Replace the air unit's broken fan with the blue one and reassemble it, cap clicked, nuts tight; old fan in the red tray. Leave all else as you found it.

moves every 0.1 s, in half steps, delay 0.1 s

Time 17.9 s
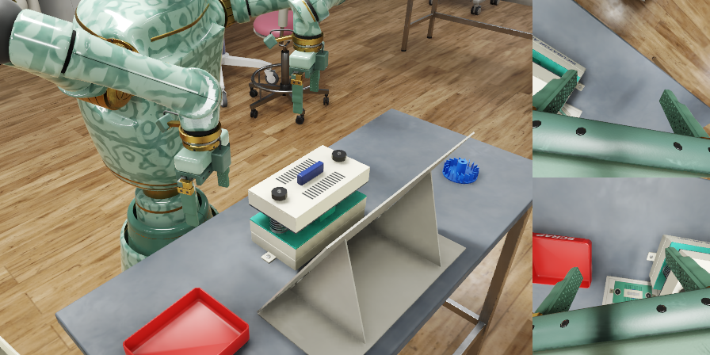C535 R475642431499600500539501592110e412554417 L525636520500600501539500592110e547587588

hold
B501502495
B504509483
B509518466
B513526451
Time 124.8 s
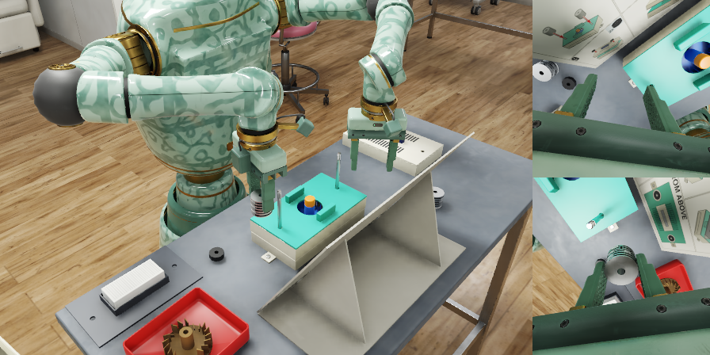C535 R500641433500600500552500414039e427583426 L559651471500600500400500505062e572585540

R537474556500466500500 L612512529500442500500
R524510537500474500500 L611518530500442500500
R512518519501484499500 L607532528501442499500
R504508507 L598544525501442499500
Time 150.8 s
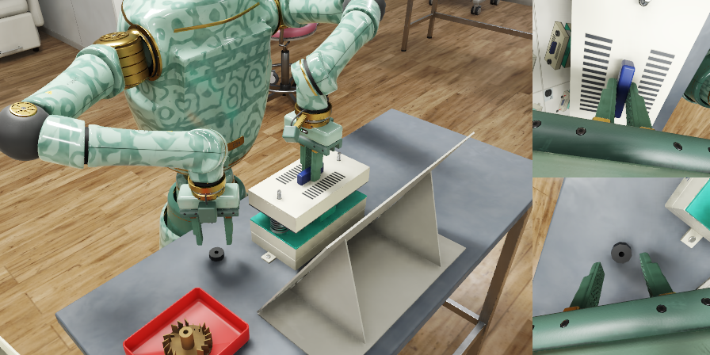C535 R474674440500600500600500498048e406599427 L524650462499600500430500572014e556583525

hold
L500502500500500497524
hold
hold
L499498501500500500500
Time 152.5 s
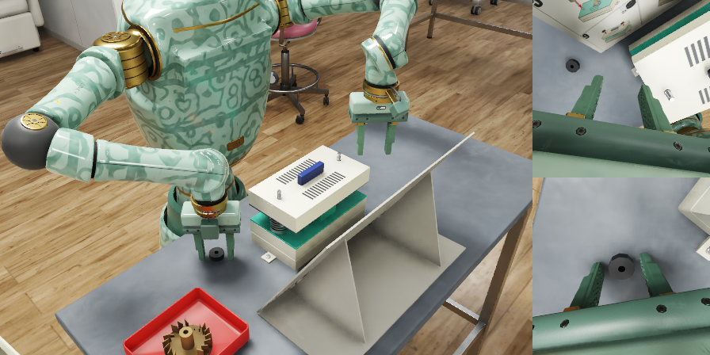C535 R474684440500600500600500498048e408603426 L561647478500600500400500495048e575581546

L588558541500442500500
L584568539501440499500
L574576535500442500500
L553582524500446500500
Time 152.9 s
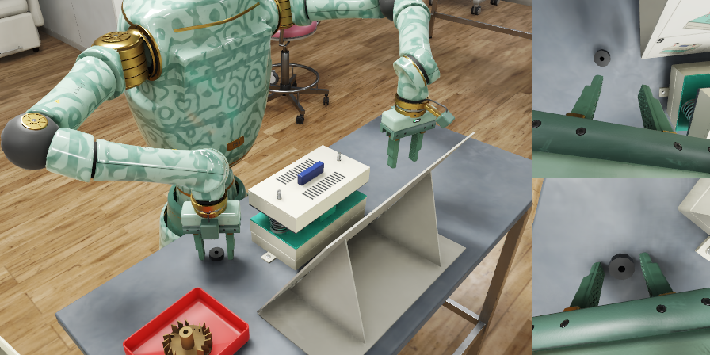C535 R474684440500600500600500498048e408603426 L579660486500600500412500453048e582589556

R499498501500500500460 L534578515500452500500
R499498501500500500460 L515550508500470497500
R500500500500500500466
L500500500
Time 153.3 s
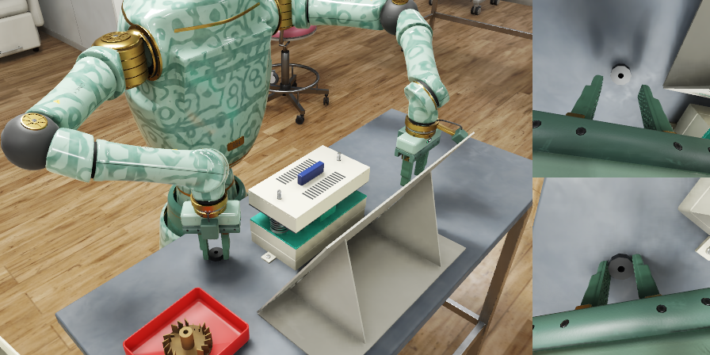C535 R474684440500600500600500498030e408603426 L585673489500600500428500430048e584599558

L500498500
hold
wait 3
L501528501
L501554501
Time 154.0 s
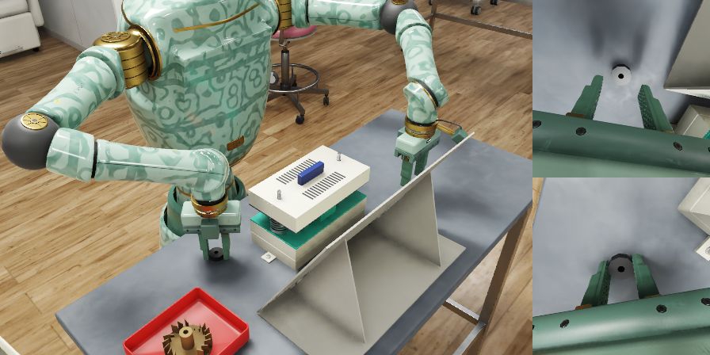C535 R474684440500600500600500498030e408603426 L585673489501600500428500430048e584599558

L501556501
L500534500
L500516500
hold
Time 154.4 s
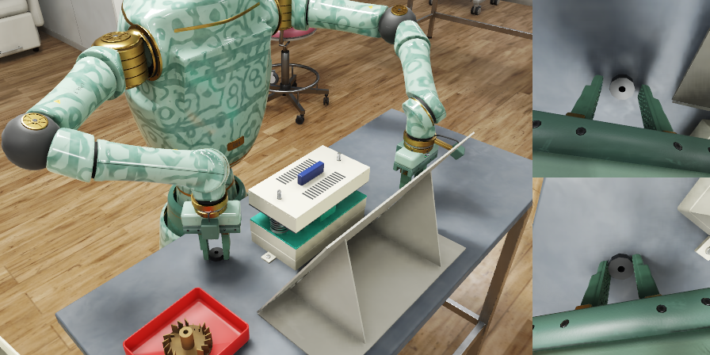C535 R474684440500600500600500498030e408603426 L586683489500600500428500430048e584605557

hold
L499498501500500500460
L499498501500500500460
L500498500500500500460
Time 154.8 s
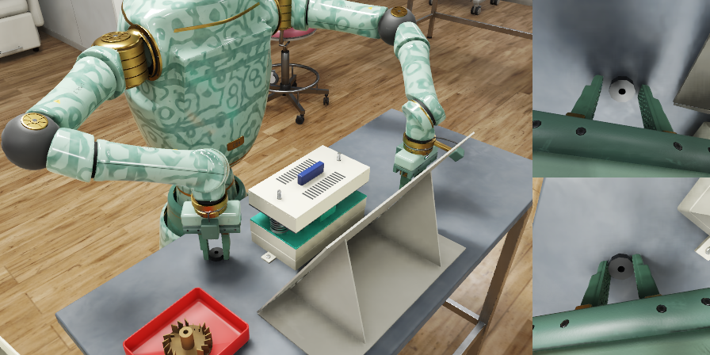C535 R474684440500600500600500498030e408603426 L586684489500600500428500430040e584605557

hold
hold
hold
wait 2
R500462500499486499500 L493466498499474501500
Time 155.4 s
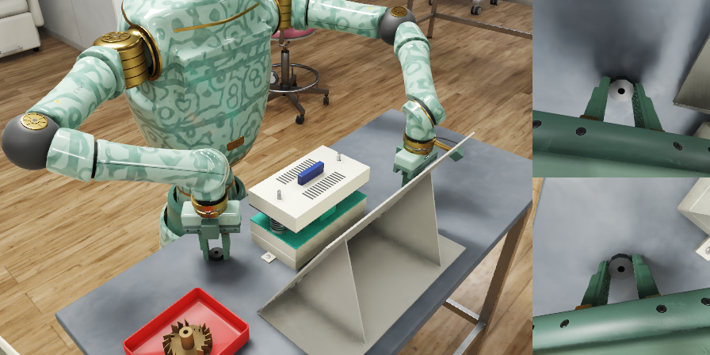C535 R474684440500600500600500498030e408603426 L586684489500600500428500430030e584605557

R503424500499470499500 L486430497499446501500
R508398503500460500500 L470408495500424500500
R517394506500454503500 L455408490501414501500
R531394507499452501500 L442414486501408501500
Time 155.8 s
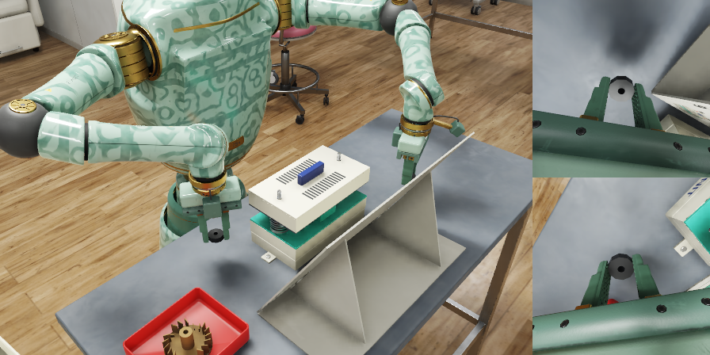C535 R475668440501600500598499520030e406597427 L581670488501600500462500407030e584599558

R545400507500450500500e538442497 L433420484500408503500
R562410510501452501500 L426424482499408501500
R576422511500452500500 L421430481501406501500
R589436512500452500500 L420432479501406501500
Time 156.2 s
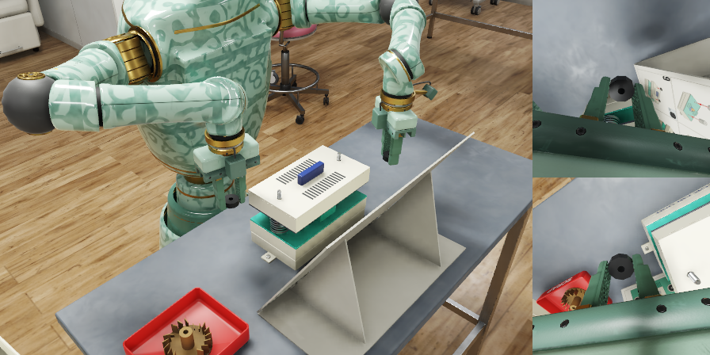C535 R486648441500600500585500553030e414586426 L567653484500600499528499404030e583593555

R592452512500452500500 L414438479500406503500
R583478512500458500500 L411444479499408501500
R568502510500464497500 L413454481500410500500
R537510504500478497500 L426482482500420500500
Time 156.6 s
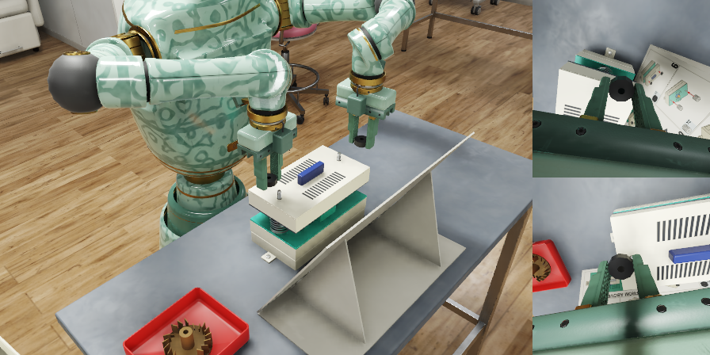C535 R504641444499600500564501577030e433578427 L550641479500600500582500442030e578588547

R511504500 L445512486500434503500
R500500500 L472518494500462503500
hold
hold
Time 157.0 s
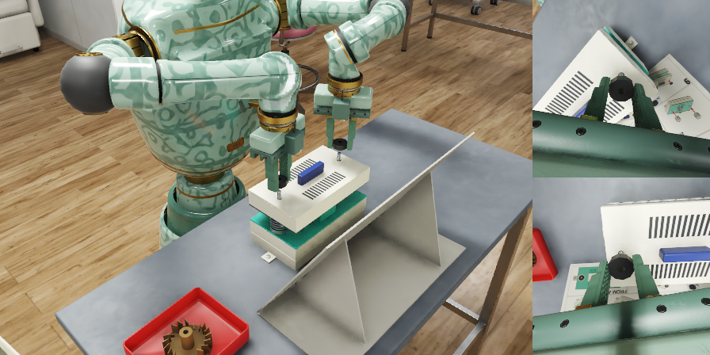C535 R507642444500600500558500581030e437579428 L540642477500600500597500477030e574590541

hold
R499506501 L499504501
R499512501 L499512501
R499514501 L500514500500498500500
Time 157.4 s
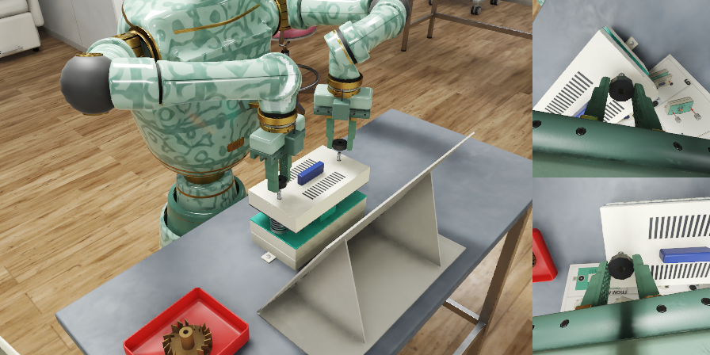C535 R507643444500600500559500581030e437579428 L540642477500600500597500477030e574591541

R499512501 L500514500
R500512500 L500512500
R500512500 L499512501
hold
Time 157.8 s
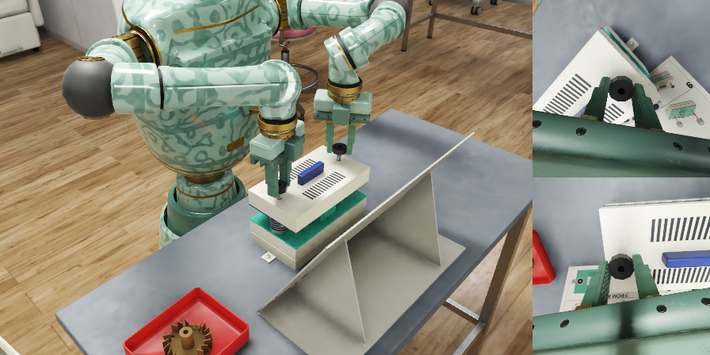C535 R507646444500600500559500581030e438581427 L540645477500600500598500478030e574592541

hold
hold
L500498500
hold
R499504501 L500504500
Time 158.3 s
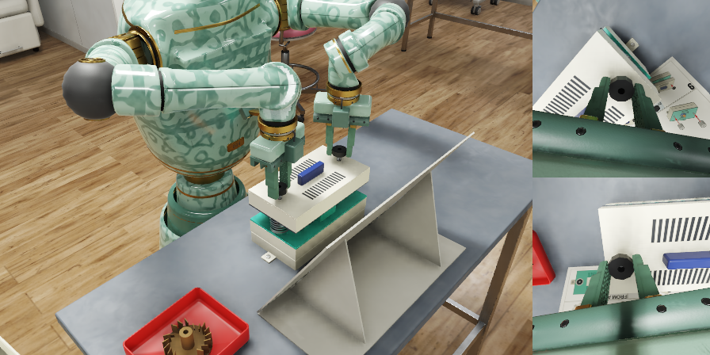C535 R507646444500600500559500581030e438581427 L540646477500600500598500478030e574593541

R499512501 L500512500
R500514500500524500500 L500514500499526499500
R500508500500568500500 L500508500499568499500
R500502500500600500500 L500502500499600499500
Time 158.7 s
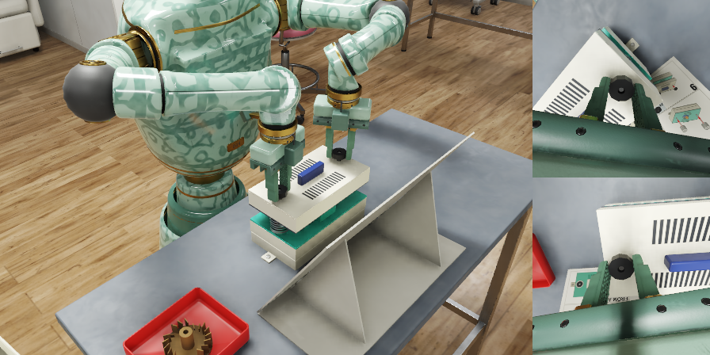C535 R507648444500600500563500577030e438582427 L540648477500600500596500472030e574594541

R500502500500612500500 L500502500500612497500
R500502500500614500500 L503502500500614497500
R500502500501614501500 L503502500500614497500
R500502500503614500500 L503502500499614499500
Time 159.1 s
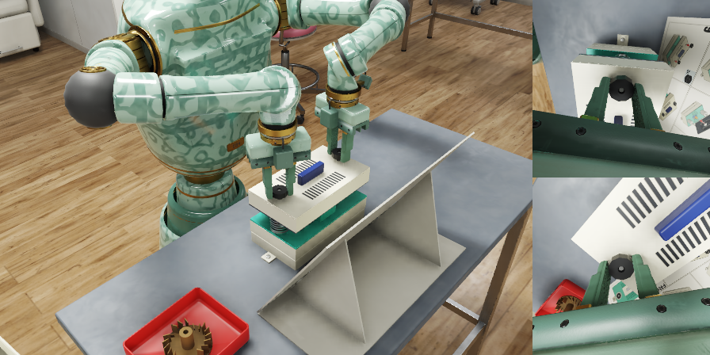C535 R507648444500600500599500513030e438585426 L540648477500600500550500414030e574590541

R500502500500614500500 L501502499499614499500
R500502500501616501500 L501502499499614499500
R500502500501614501500 L503502497499614499500
R500502500501614501500 L503502497497614497500
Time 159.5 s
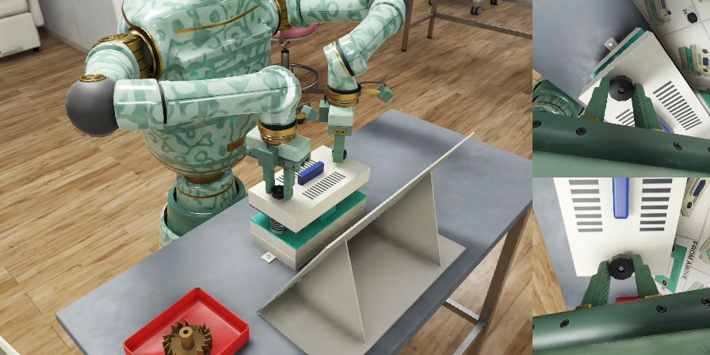C535 R507648444500600500577500436030e438588426 L540648478499600501472500404030e573586541

R500502500503614500500 L503502497497614497500
R500502500503614500500 L503502497499614499500
R500502500503612500500 L503502497499616499500
R500502500503612500500 L503502497499614499500
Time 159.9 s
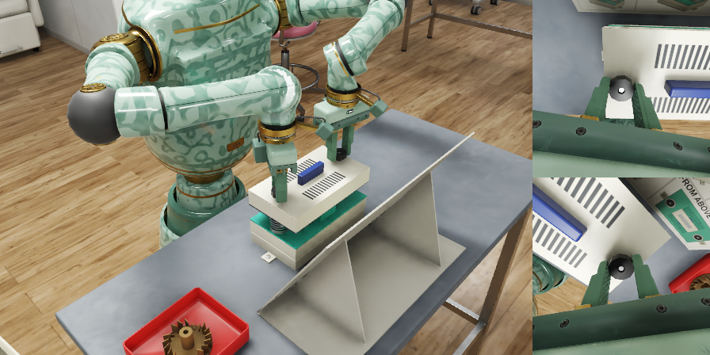C535 R507648444500600500506500400030e438592425 L540648478500600500411500455030e573583541

R500502500503614500500 L501502499499614499500
R500502500503614500500 L501502499499614499500
R500502500503614500500 L501502499499614499500
R500502500500612500500 L501502499499614499500
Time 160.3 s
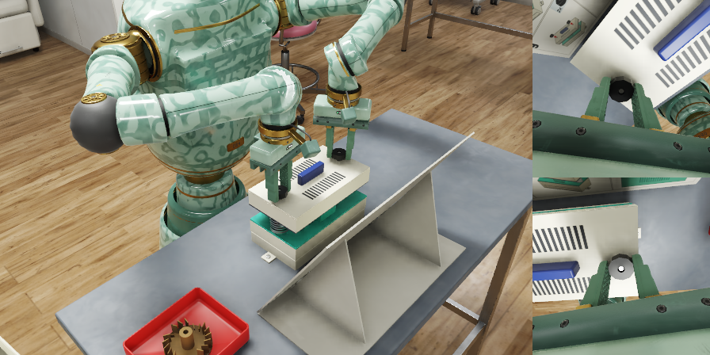C535 R507648444500600500431500428030e438596425 L540648478499600500406499534029e572581541

R500502500500612500500 L501502499499614499500
R500502500501614499500 L501502499499614499500
R500502500501614499500 L501500499499614499500
R499502499501612501500 L501500499497614497500
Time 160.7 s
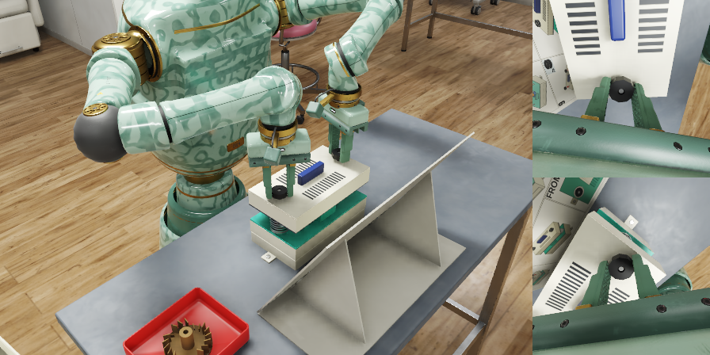C535 R507648444500600500400500501030e438600425 L540648478499600501461499592029e571579541

R499502499501612501500 L501500499497614497500
R499502499500614500500 L501500499497614497500
R499502499501614501500 L501500499497614497500
R499502499503598500500e505532506 L501500499499600499500
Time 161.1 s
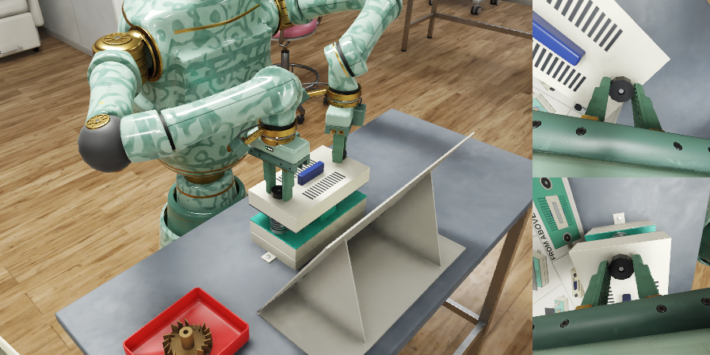C535 R507648444500600499432500573030e439605425 L540648478499600501541499591029e570577541

R499502499501572499500 L501500499499572499500
R499502499500544500500 L501500499499542499500
L501500499499520499500
R499502499501504501500
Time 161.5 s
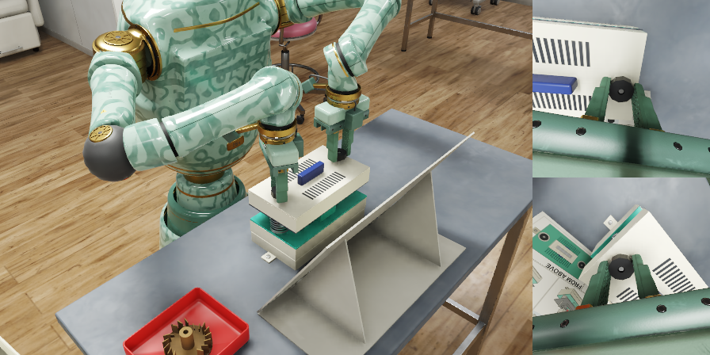C535 R507648444500600499480501598030e439610426 L540648478500600501582500557029e570576541

hold
hold
R499502499500500500516 L501500499497498500517
hold
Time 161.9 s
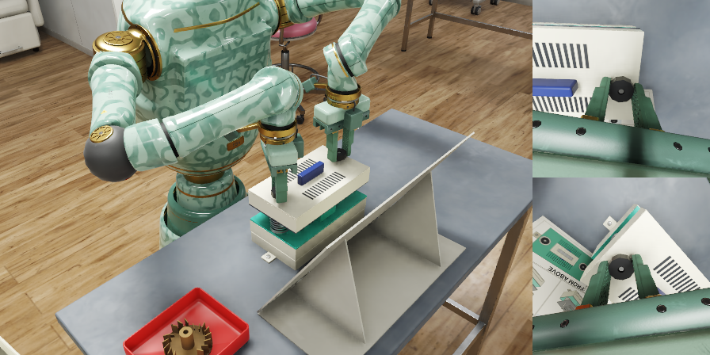C535 R507648444500600500482500598030e439610426 L540648478500600501584500554029e570576541

hold
hold
R500498503500474500500 L499500501500476500500
R501498501500432500500 L499500501500432500500
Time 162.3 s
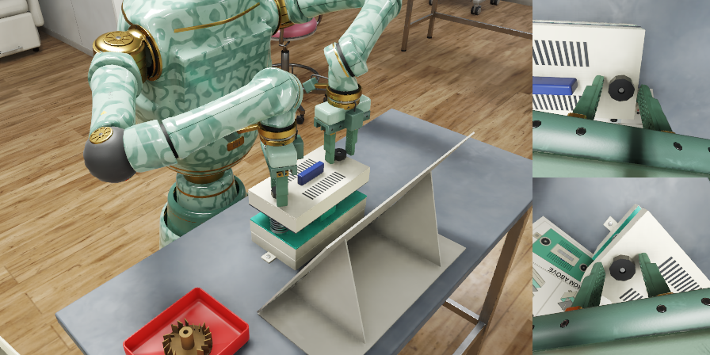C535 R507649444500600500483500598046e439610425 L541648477500600500584500555046e570576541

R501498501500400500500 L499500501500400500500
R500498503500390500500 L499498501500390500500
R499498501499388499500 L499498501499388501500
R500498500499388499500 L499498501499388501500
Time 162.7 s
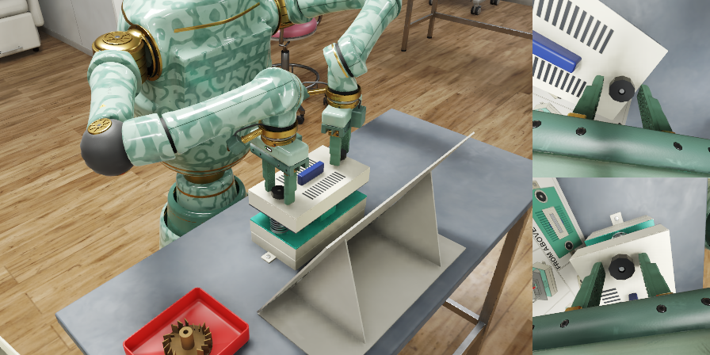C535 R507649444500600500429500570046e439605425 L540648477500600500537500593046e570577541

R499498501499388499500 L499498501499388501500
R499500501500388500500 L500498500499388501500
R499500501500388500500 L500500500500388500500
R500498500499388499500 L500500500501386501500
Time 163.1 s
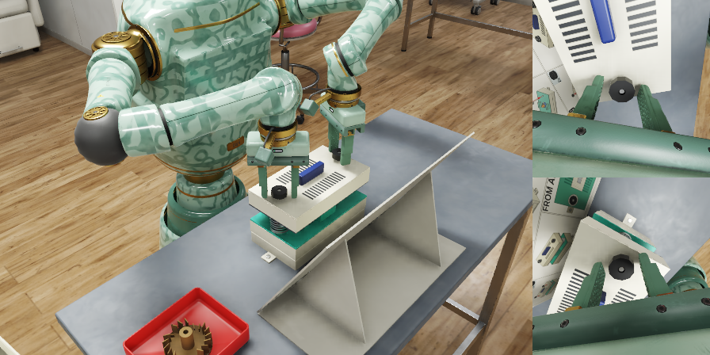C535 R507649444500600500400500496046e438600425 L540648477500600500458500591046e571578541

R500498500499388499500 L499500501499388501500
R499498501499388499500 L499498501499388501500
R500498503500388500500 L499498501500388500500
R499498501500388500500 L500498500500388500500
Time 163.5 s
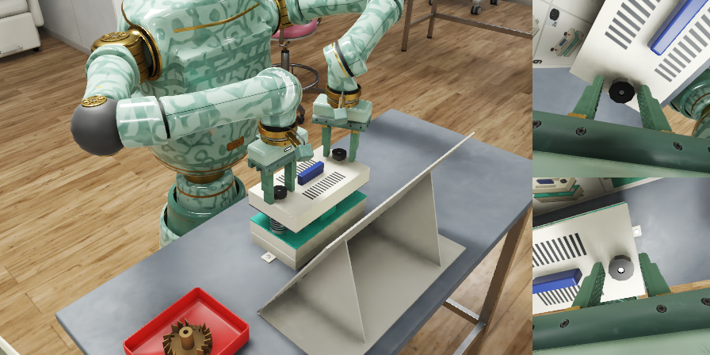C535 R507649444500600500434500425046e438595425 L540648477500600500405500531046e572580541

R500498500499388499500 L500500500500388500500e506518500
R500498500499388499500 L499498501499388501500
R499498501500388500500 L499500501499388501500
R499498501500388500500 L500498500500388500500
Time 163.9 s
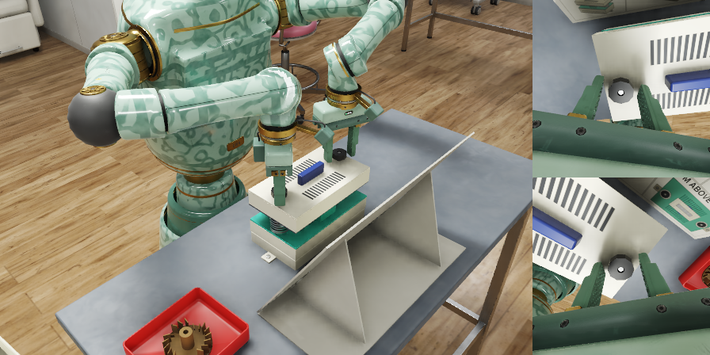C535 R507648444500600500510500400046e438591425 L540648477500600500412500452046e573583541

R499498501499388499500 L500500500501388501500
R499500501499388499500 L499500501500388500500
R500498500499388499500 L499500501500388500500
R499498501500388500500 L499498501500388500500
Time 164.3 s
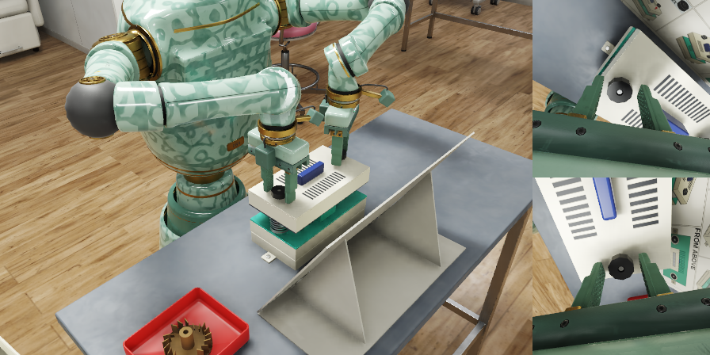C535 R507648444500600500579500439046e437588426 L540648477500600500474500403046e573586541

R500498500500388500500 L499498501499386501500
R499500501500388500500 L500498500500386500500
R500498500499388499500 L500500500500388500500
R499498501499388499500 L499500501500388500500
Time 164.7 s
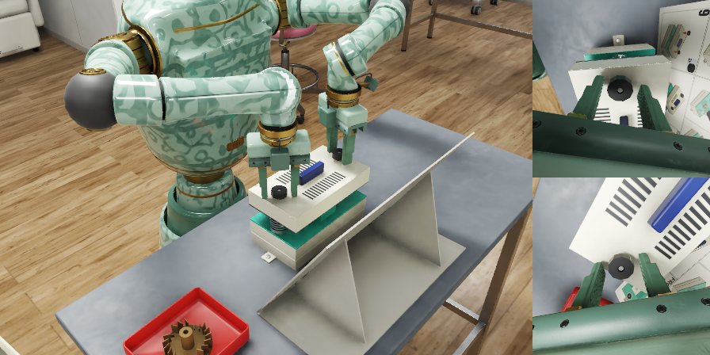C535 R507648444500600500599500515046e438585426 L540648477500600500553500415046e574590541

R499498501497402500500 L499500501499402501500
R500498503499428501500 L499498501499428501500
R500500500500458500460 L501498501500458500460
R500500500500482500460 L500500500501482501460
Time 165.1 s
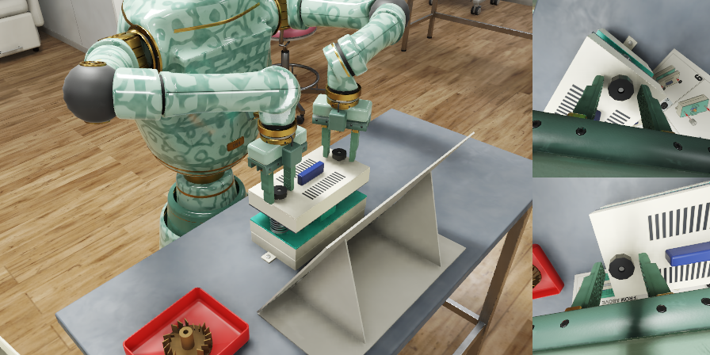C535 R507648444500600500567500575046e438582427 L540648477500600499595500468046e574593541

R499500501500496500462 L499500501500496500460
R499498501 L500500500500502500490
R499498501500524500500 L500500500500526500490
R499498501500568500500 L500500500500568500490
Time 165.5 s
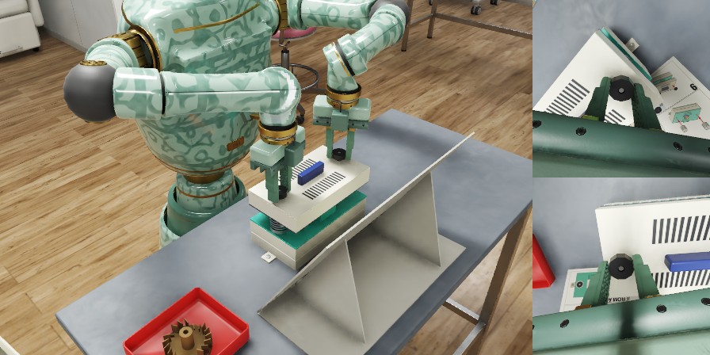C535 R507648444500600500560500580030e438582427 L540648477500600500597500476029e574594541

R499498501501600501500 L500500500500600500500
R499498501501612501500 L501500499499612499500
R499498501501612501500 L501500499499614499500
R499498501501612501500 L501500499499614499500
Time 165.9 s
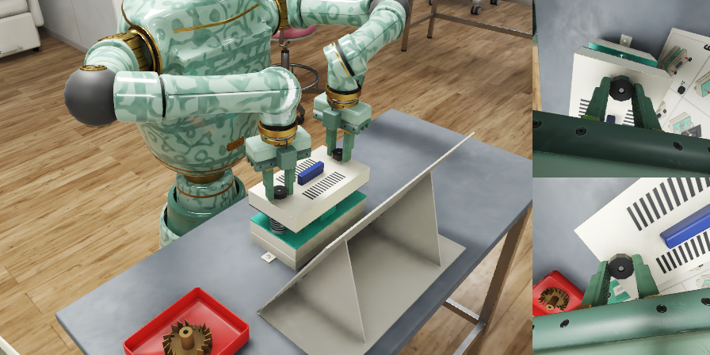C535 R507648444500600500595500530030e438584426 L540648477500600500566500425029e574591541

R499498501501612501500 L501500499499614499500
R500498503501614501500 L501500499499616499500
R501500501503614500500 L503500497499616499500
R501500501503612500500 L503500497499614499500
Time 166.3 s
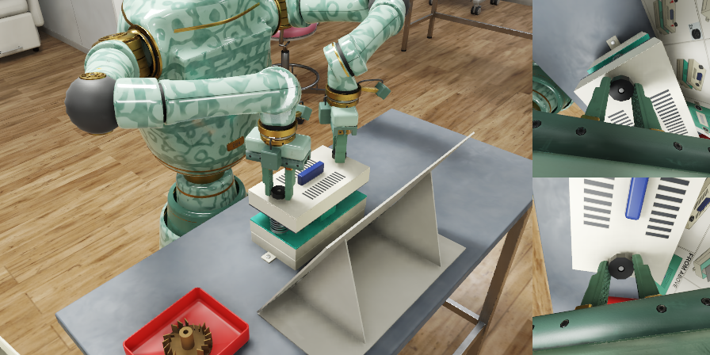C535 R507648444500600499587500451030e438587426 L540648478499600501490500400029e573587541

R501500501503612500500 L503500497499614499500
R501500501501612501500 L503500497499614499500
R501500501503612500500 L503500497499614499500
R501500501503612500500 L502500496499614499500
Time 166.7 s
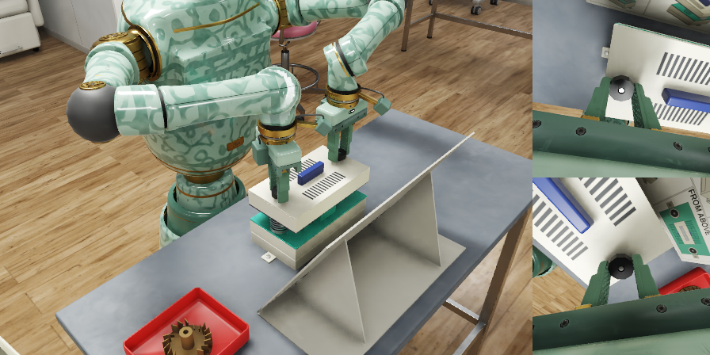C535 R507648444500600499524499403030e438591425 L540648478499600501421500439029e572584541

R501500501501612499500 L502500496499614499500
R501500501501612499500 L502500496497616500500
R503500500501612499500 L502500496497616500500
R503500500503612500500 L500500497499614499500
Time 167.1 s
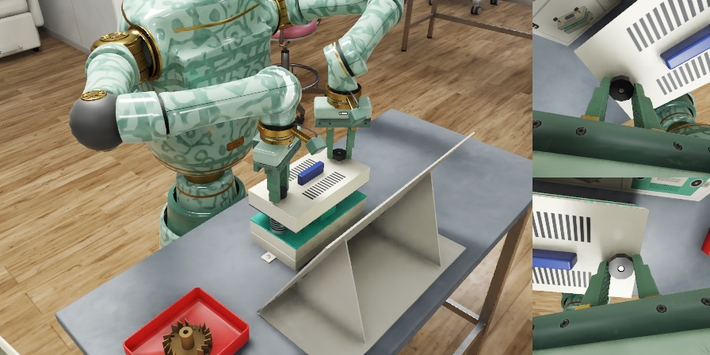C535 R507648444500600499446499416030e438594425 L540648478500600501401499515029e572581541

R501500499501612499500 L500500497497614500500
R501500499501612499500 L500500497497614500500
R501500499501612499500 L500500497499614499500
R501500499501614499500 L499500499499614499500
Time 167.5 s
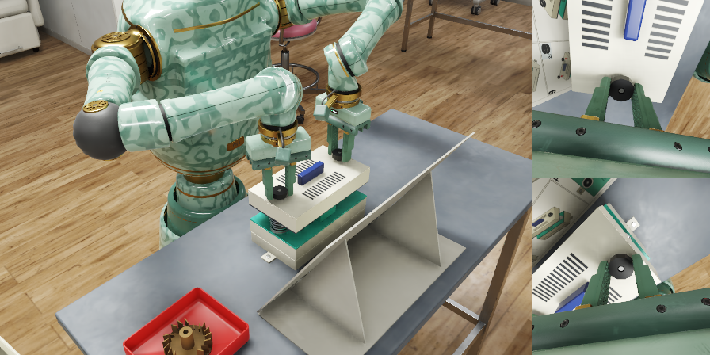C535 R507648444499600500402499481030e438599425 L540648478500600501444499583029e571579541

R501500499500614500500 L499500499499614499500
R500500500500612500500 L499500499499612499500
R500500500500612500500 L499500499499612499500
R500500500500612500500 L499500499499612499500
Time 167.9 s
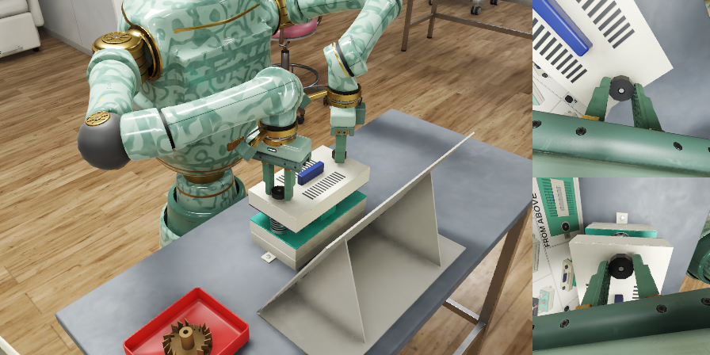C535 R507649444500600500419500559030e439604425 L541648478500600501522499598029e570577541

R500500500500598500500 L500500500499598499500
R500500500501572499500 L500500500499572499500
R500500500501542499500 L500500500499544499500
R500500500500518500500
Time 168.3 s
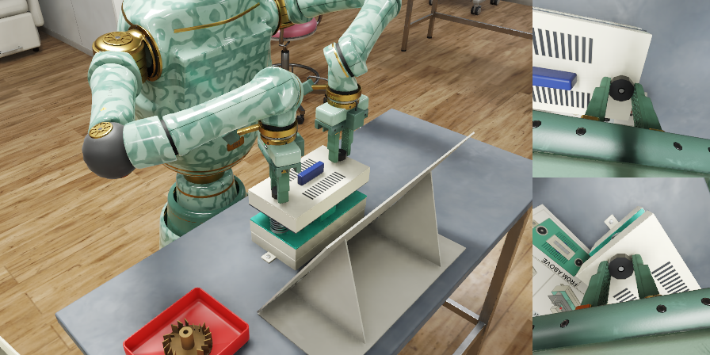C535 R507649444500600500474500597030e439608425 L540648477500600500579500562029e570576541

hold
L500500500500500500500
hold
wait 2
R500500500501500501516 L499500501499500499517
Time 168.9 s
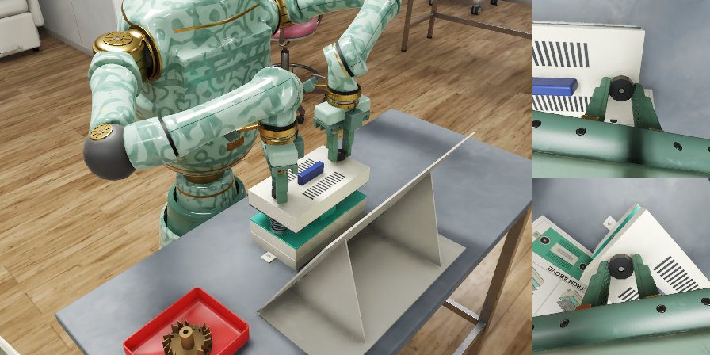C535 R507649444500600499482501598030e439609425 L540648477500600500584500555029e570576541

hold
hold
R499498501
R499498501499476499500 L500498500499476501500
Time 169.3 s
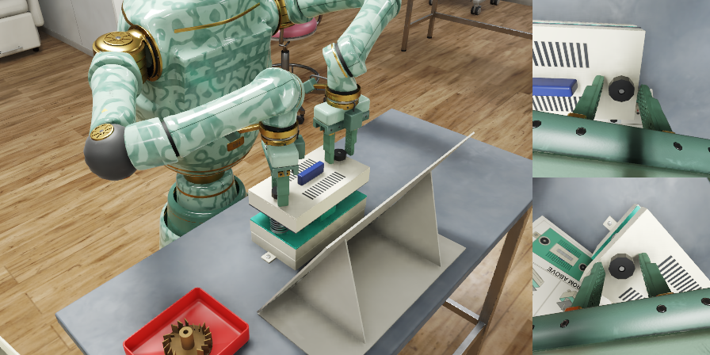C535 R508649444499600500482500598046e440609425 L540648477501600500584500555046e570576541

R499498501499432499500 L500498500500432503500
R499498501500400500500 L499500501501400501500
R500498500500390500500 L499500501500390500500
R500498500499388499500 L499498501500388500500
